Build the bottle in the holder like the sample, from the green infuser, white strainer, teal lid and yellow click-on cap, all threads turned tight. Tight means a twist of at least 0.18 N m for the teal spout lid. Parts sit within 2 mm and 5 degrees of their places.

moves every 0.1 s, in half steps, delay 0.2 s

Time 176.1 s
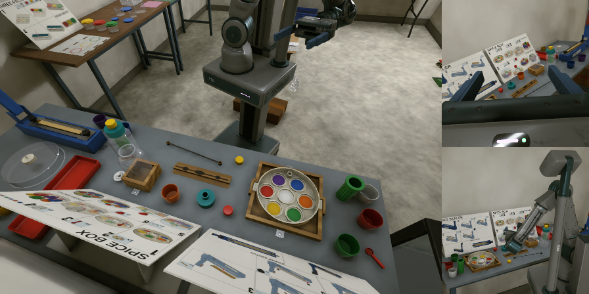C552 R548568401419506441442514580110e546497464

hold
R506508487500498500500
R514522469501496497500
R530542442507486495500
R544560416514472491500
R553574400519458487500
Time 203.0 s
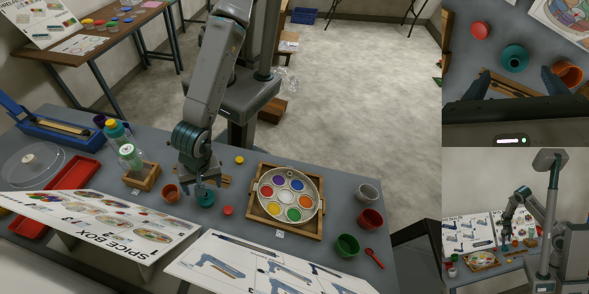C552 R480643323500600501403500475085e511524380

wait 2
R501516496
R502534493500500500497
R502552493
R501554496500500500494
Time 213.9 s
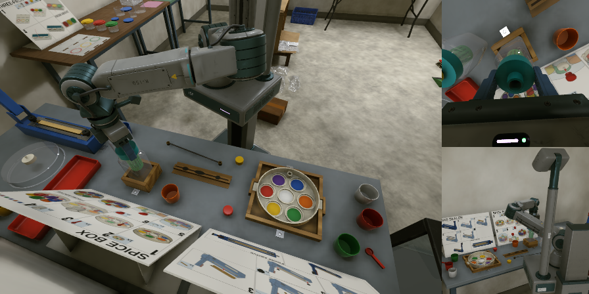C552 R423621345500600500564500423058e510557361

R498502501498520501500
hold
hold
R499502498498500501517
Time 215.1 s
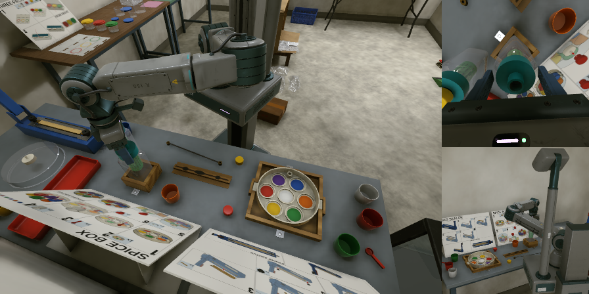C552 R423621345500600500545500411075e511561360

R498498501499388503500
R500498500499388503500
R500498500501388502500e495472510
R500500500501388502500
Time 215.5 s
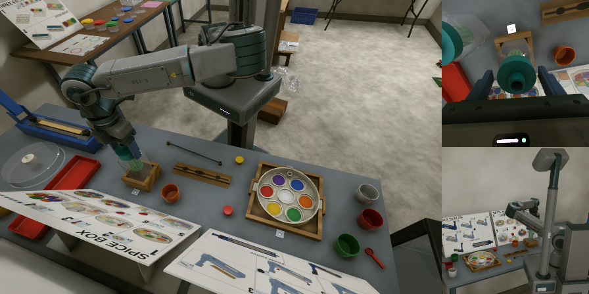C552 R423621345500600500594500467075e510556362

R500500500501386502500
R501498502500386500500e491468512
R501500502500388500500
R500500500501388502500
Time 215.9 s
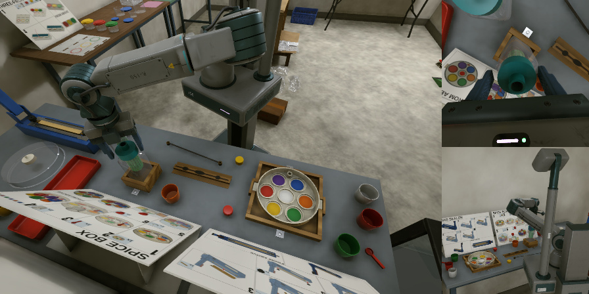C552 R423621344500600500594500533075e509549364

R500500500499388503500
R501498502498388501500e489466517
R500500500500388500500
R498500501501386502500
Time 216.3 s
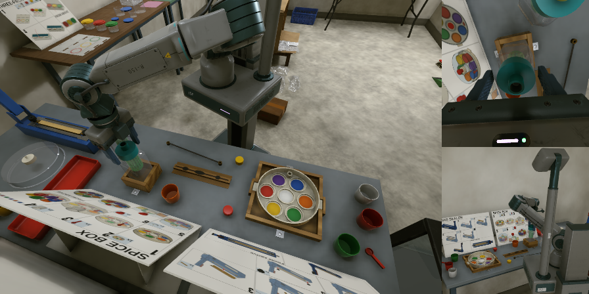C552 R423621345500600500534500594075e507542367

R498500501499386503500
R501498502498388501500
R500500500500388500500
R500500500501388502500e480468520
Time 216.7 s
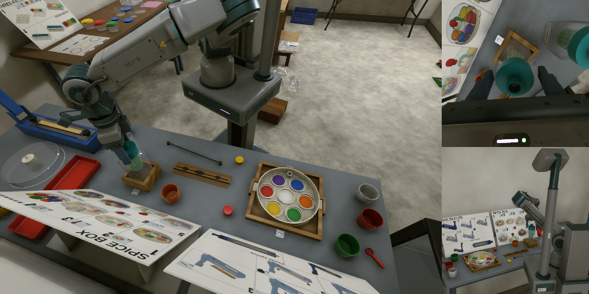C552 R423621345500600500467500594075e504535371

R500500500501388502500
R501498502500388500500
R500498500500388500500
R500500500498388501500e473470525
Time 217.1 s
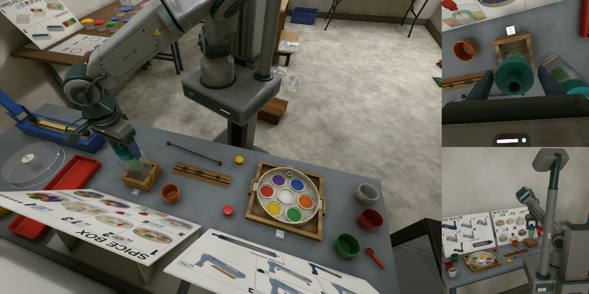C552 R423621345500600500406499535075e500528375

R500500500498386501500
R501500502500390500500
R499498503500402500500
R500500500500422500500
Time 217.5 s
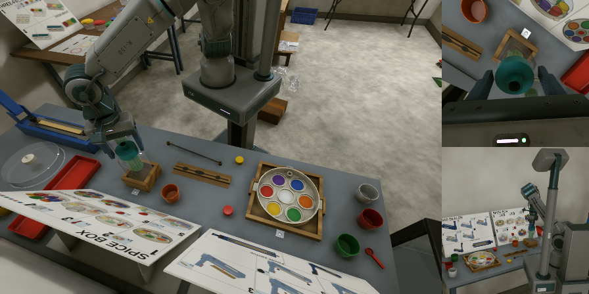C552 R423621345500600500409500458075e494522380

R500500500500454500500
R500500500500482500500
hold
hold
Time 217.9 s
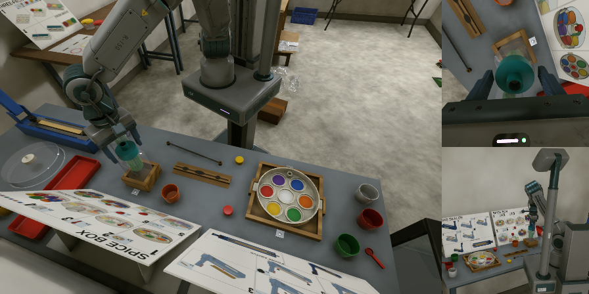C552 R423620345500600500437500422075e489518384

hold
R500500500500500500494
hold
R500500500500500500494
hold
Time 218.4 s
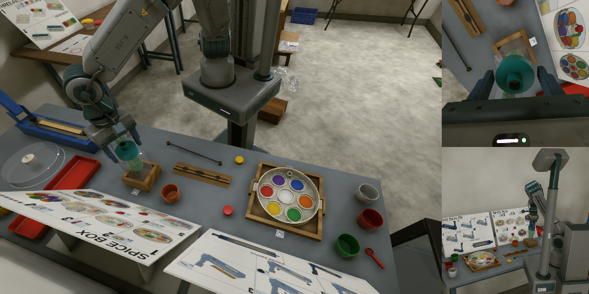C552 R423620345500600500437500422069e489518384

R500500500500500500494
hold
R500500500500500500494
hold
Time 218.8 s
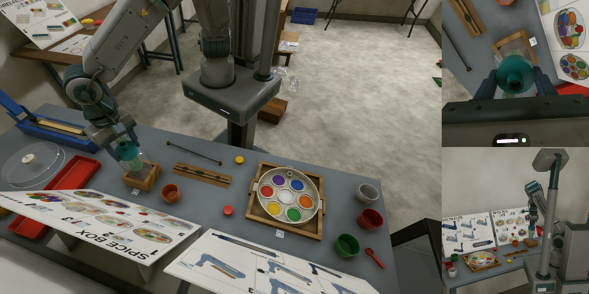C552 R423620345500600500437500422059e489518384

R500500500500500500494
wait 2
R500500500500530500500
R500500500500562500500
R500500500500590500500e529524475
R500500500500606500500
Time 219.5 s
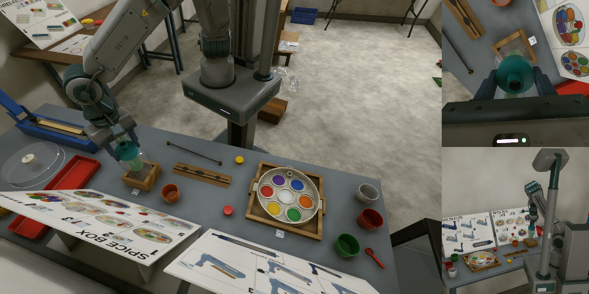C552 R423620345500600500428500431058e489518384

R499500498500614500500
R499500498500616500500
R497500499500616500500
R497500499500616500500e528538473
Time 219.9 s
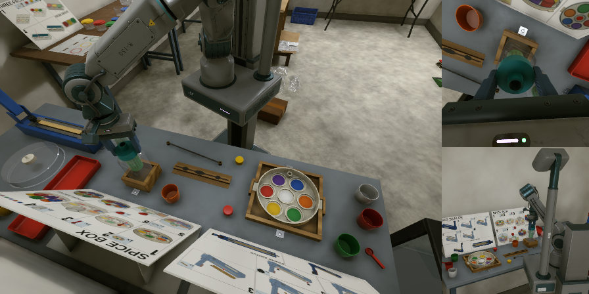C552 R423621345500600500401500486058e495523379

R497500499500616500500
R497500499500618500500
R497500499500618500500e523540475
R497500499498616501500
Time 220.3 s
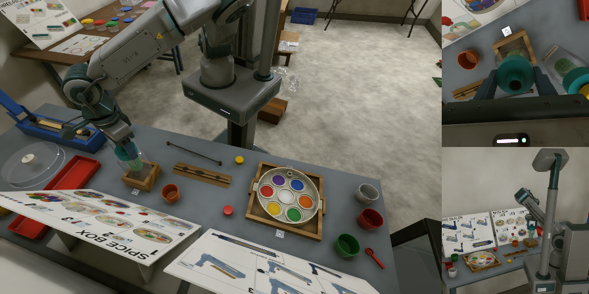C552 R423621345500600501428499569058e501530374

R497500499498616501500
R497500499498616501500e516540479
R497500499498618501500
R497500499500618500500
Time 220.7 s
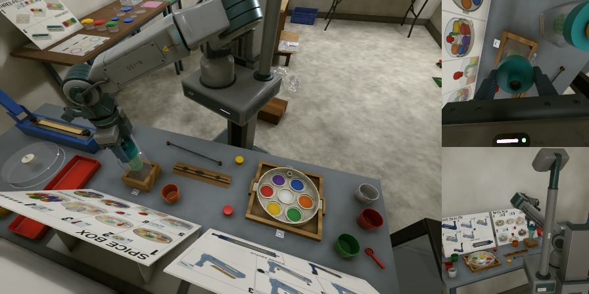C552 R423621345500600501501499600058e505538369

R496500499498618501500e511538483
R496500499498616501500
R497500499498616501500
R497500499500616500500e510538486
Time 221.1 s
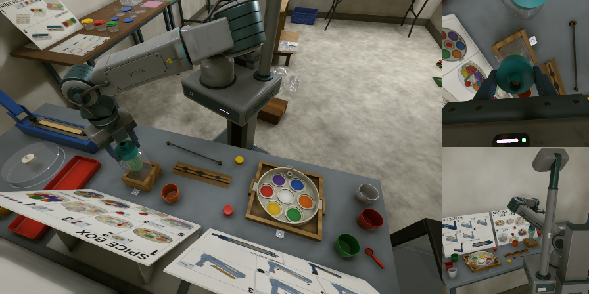C552 R423621345501600501573499568058e508546365

R497500499500618500500
R497500499501614502500
R499502503500604500500
R496502501500588500504e503526490
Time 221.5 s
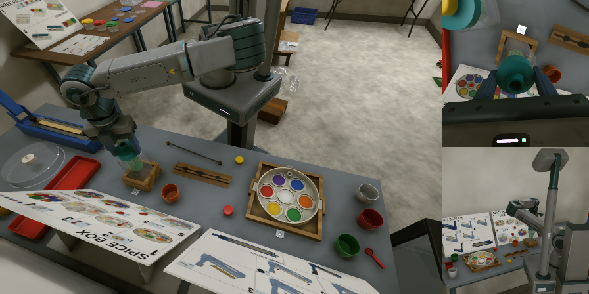C552 R423621344501600500600499506059e509553363

R496502501499556498500
R496502501500526500500
R499502503
hold
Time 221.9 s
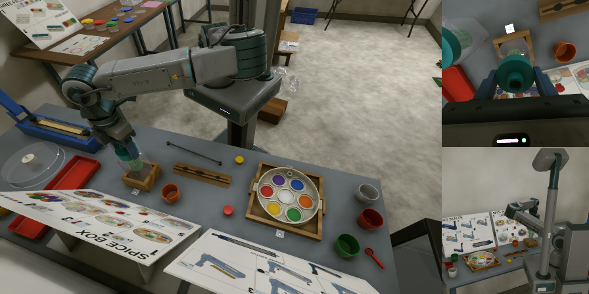C552 R423621344500600500588500452059e511557361

hold
R499502503500504500504
hold
hold
R499502503500504500516
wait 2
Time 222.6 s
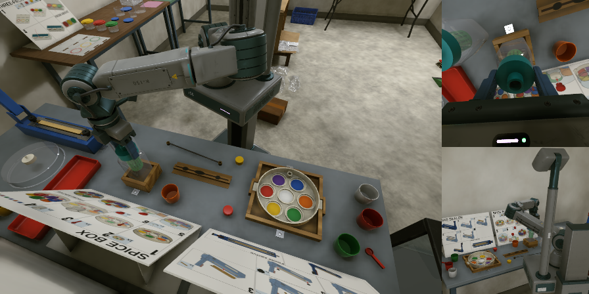C552 R423621344500600500587500450059e511557361

hold
R500492500
R500478500
R500460500
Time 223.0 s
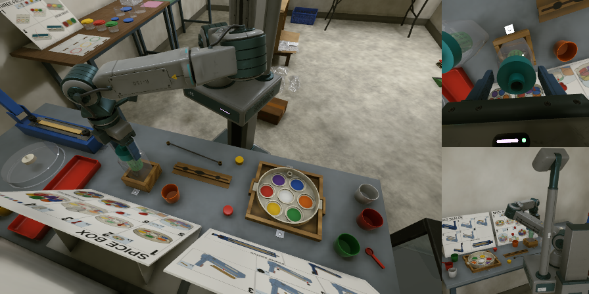C552 R423621345500600500586500448075e511557361

R500448500
R500448500
R498460501
R500476500
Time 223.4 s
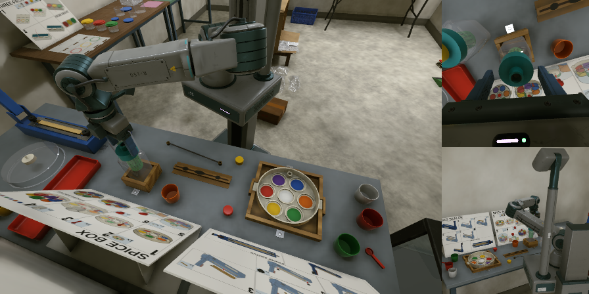C552 R423616345499600500586500448075e511554362

hold
hold
hold
R517484505500496500500e515498505
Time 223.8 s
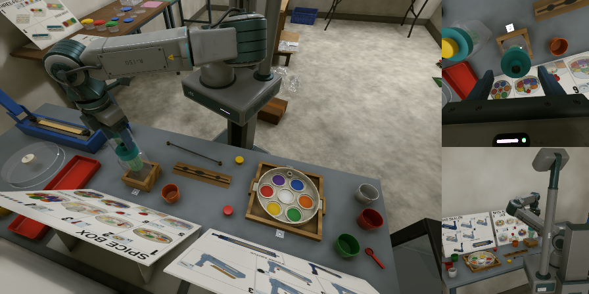C552 R423609345499600500586500448075e510551364

R537470508498488501500
R571458515495470504500
R594458519494448506500
R613476523493430511500
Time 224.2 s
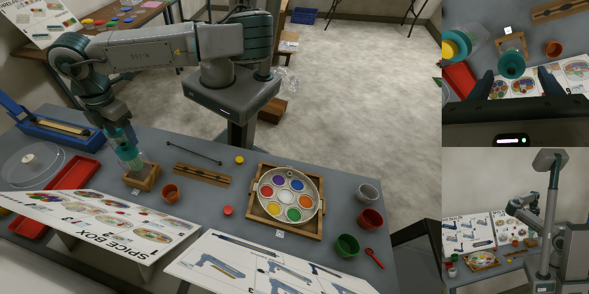C552 R428605345499600499588500453075e513550365

R616498522493418515500
R612522521496414518500e623490581
R603534520497412522495e613500583
R592546520502412523500e602508582
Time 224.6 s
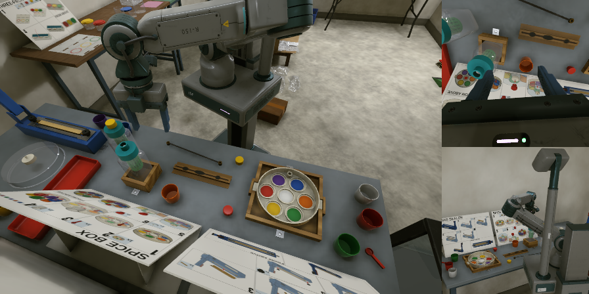C552 R450601350493599492600507501075e536542378

R587550517503412526496e591512586
R581554518508412527500e584520585
R580556516511412530497e578526587
R578560516513414531500e574532588
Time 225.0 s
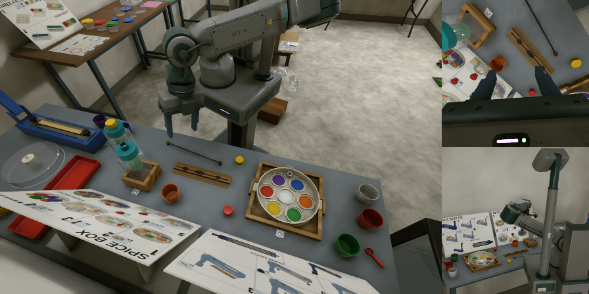C552 R466609353485598486583520551066e557543395

R574558518515420529500e562530584
R547538513511450519500e528494560
R518516504505480509500e489450534
R500502500e466424517
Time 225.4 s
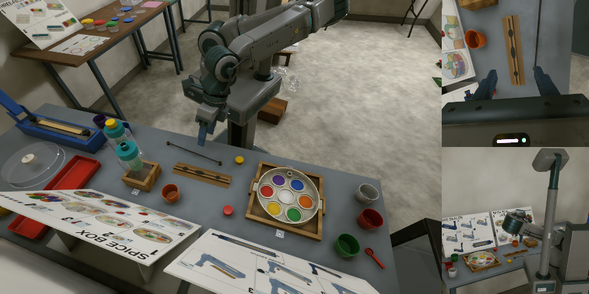C552 R482621356474595483535526590063e571549412

Re460424512
Re457428511
Re455434510
Re452438509
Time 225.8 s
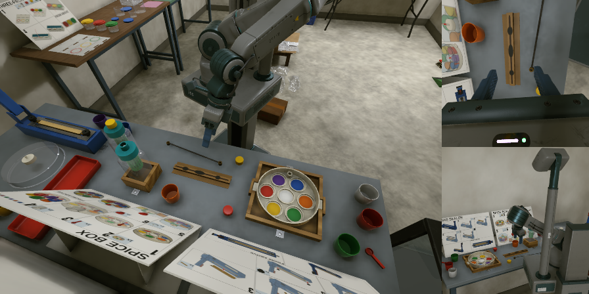C552 R484623357472594482525525593063e567537417

Re452442509
R507506502503494503496e459454511
R536530510511466513500
R559550515517444524500e512500528
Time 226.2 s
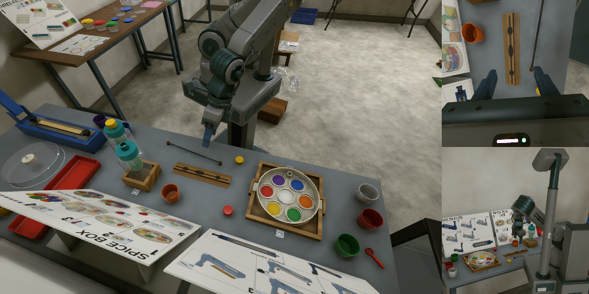C552 R484623356472594482526525593063e558524419

R548540515513454519500e493486517
R519516506e462462501
Re444454493
R498500501500502500500e446458492
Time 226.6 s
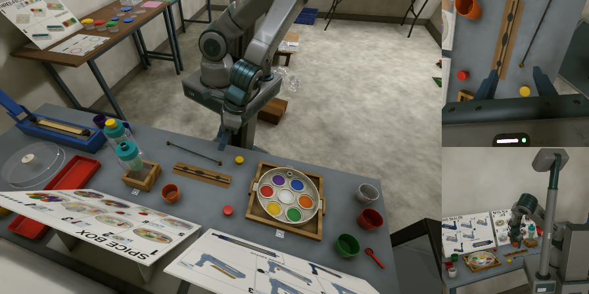C552 R493630358466592482496518598059e556521423

Re450466492
Re454470491
R500500500500498500500e457474492
R525520506510480509500e496500495
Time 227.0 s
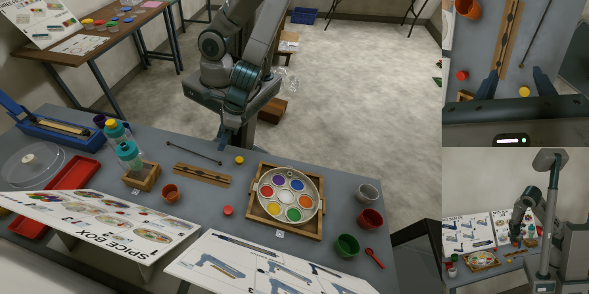C552 R493630358466592481496518598059e546513422

R560548514520456520500e549534499
R586564520521448524500
R588562519518456519500
R567546516512474510500
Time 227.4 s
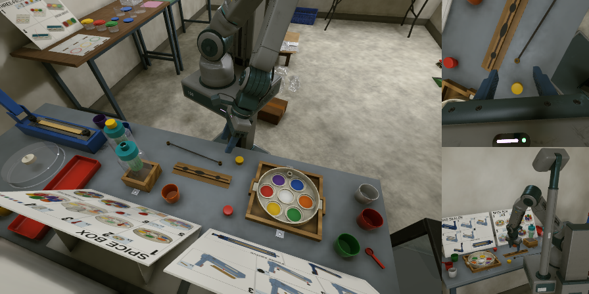C552 R500636360462591483476509597059e545513420

R547530513506488504500
R528514507
hold
hold
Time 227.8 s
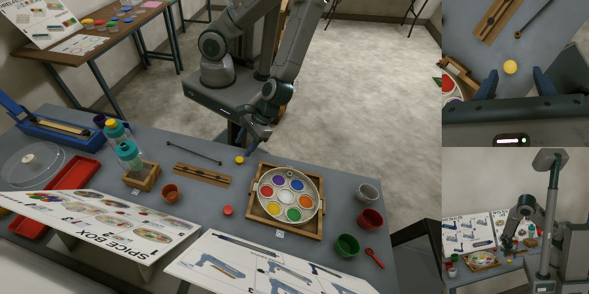C552 R513645363458589482460500592059e558522424

hold
hold
R495512493
R488526485500500500495e509524471
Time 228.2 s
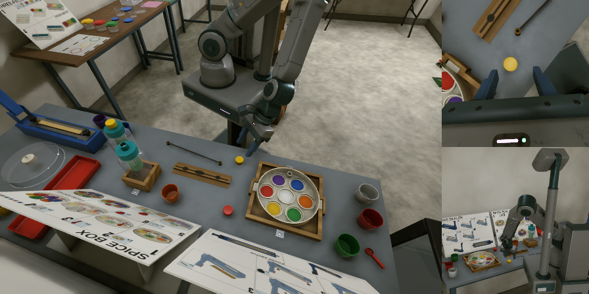C552 R514645363459589482460500592059e558523424

R484538478e514534461
R482540479500500500494e513536459
R484538485e510532462
R486532490e508528469
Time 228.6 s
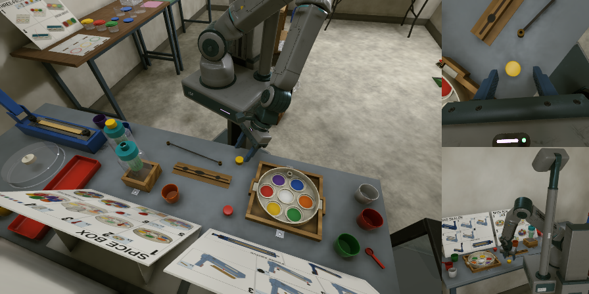C552 R512650360459589482460500592059e560527420

R489522493500500500494e505520479
R494516496500500500494e503514486
Re502508493
hold
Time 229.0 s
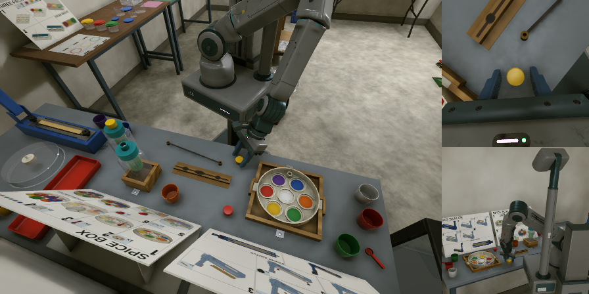C552 R509656358458589483460500592047e562532413

R498498501
hold
hold
R500500500
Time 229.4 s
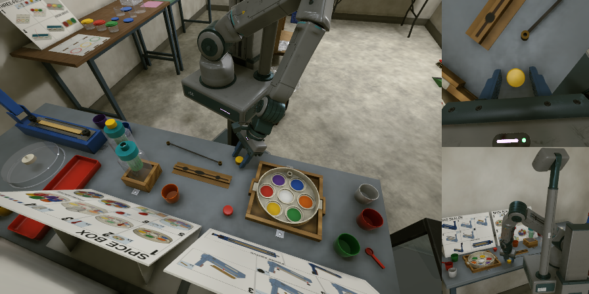C552 R509657358458589482460500592047e562533412

R500500500499500498460
R500500500499500498460
R500500500500500500460
hold
hold
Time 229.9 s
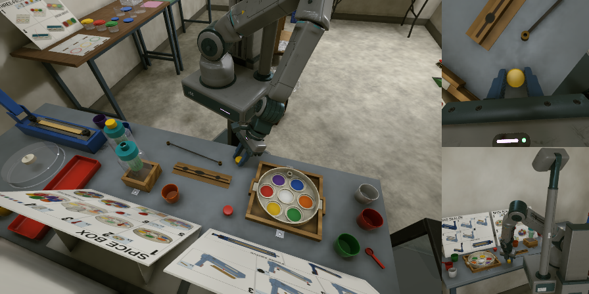C552 R509657358459590482460500592030e561533412

hold
R493478498e501492515
R484452497e498478529
R469424496501498497500e481456535
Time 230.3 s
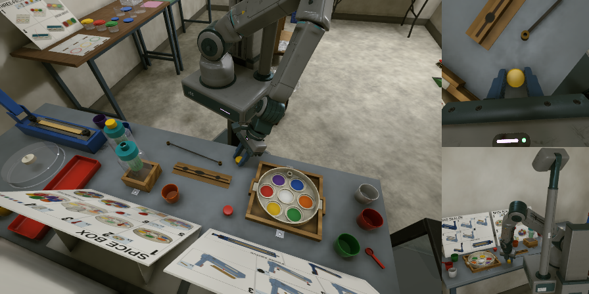C552 R509657358459589482460500592030e562533412

R451408494502496495500e462440531
R433402490505490490500e435424515
R421408488506486487500e418422504
R410418488509484484500e404426492
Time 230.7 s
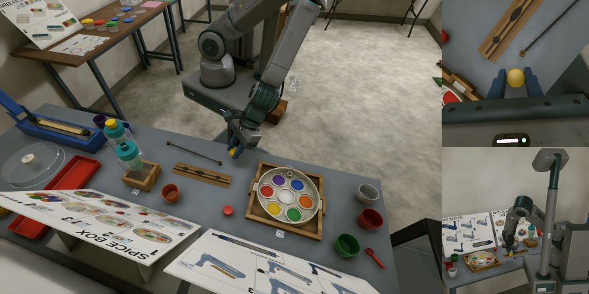C552 R502641356461591482458500591030e558525418

R406424487510482481500e398436488
R402430487512480481500e398446482
R399436486512480481500e404460475
R395442485512480481500e406472468
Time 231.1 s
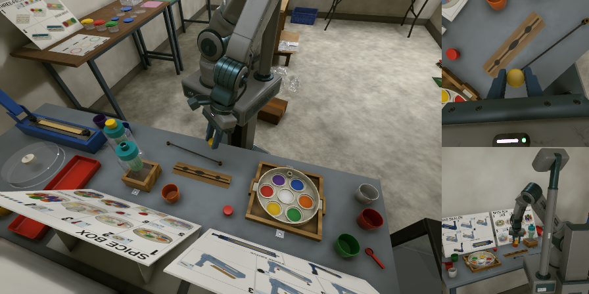C552 R486626355473595484449500586030e539510417

R393446486512478481500
R389452487513478483500
R386456486514480484500
R386462484514482486500
